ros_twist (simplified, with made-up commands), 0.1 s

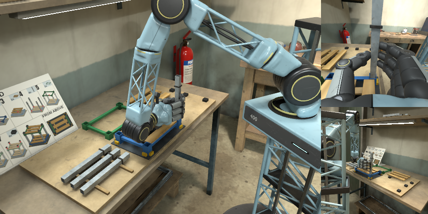R 328 -376 162, -87 -49 -1, -49 87 0, 14, tips 0 -20 175, 30 17 178, 0 17 177, -30 17 178. Base. Camera 831 584 718, -36 -81 -47, -91 41 -2

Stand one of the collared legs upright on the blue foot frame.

twist: {linear: {x: 0.002, y: -0.001, z: -0.027}, angular: {x: 0.00, y: 0.00, z: 0.00}}
gripper: {position: 0.000}
thumb: {thumb_x: 0.000, thumb_y: 0.000, thumb_z: 0.000}
index: {index_x: 0.000, index_y: 0.000, index_z: 0.000}
middle: {middle_x: 0.000, middle_y: 0.000, middle_z: 0.000}
ring: {ring_x: 0.000, ring_y: 0.000, ring_z: 0.000}
cmd_vel: {linear: {x: 0.000, y: 0.000}, angular: {z: 0.00}}
